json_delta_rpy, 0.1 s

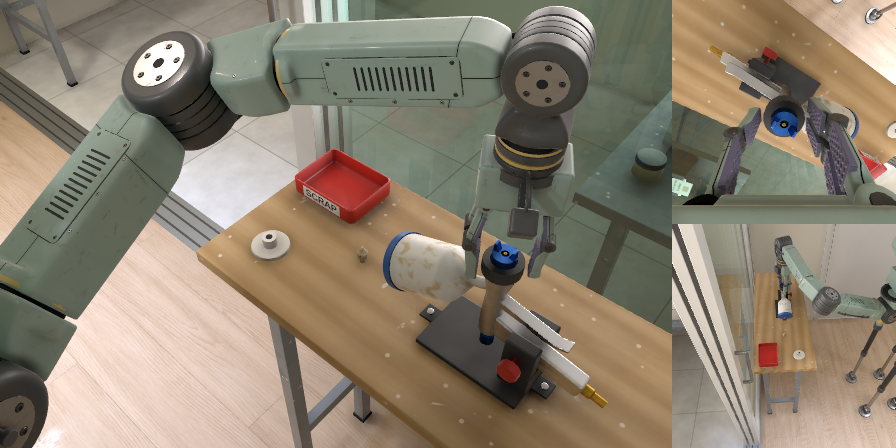R 684 -307 182, 0 0 -100, -40 92 0, 55. Base. Camera 219 -448 714, 54 44 -72, 59 -80 -5

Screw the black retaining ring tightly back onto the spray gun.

{"arm": {"position": {"x": 0.1, "y": 0.4, "z": -0.4}, "rotation": {"roll": 0.2, "pitch": 0.0, "yaw": 13.2}}}
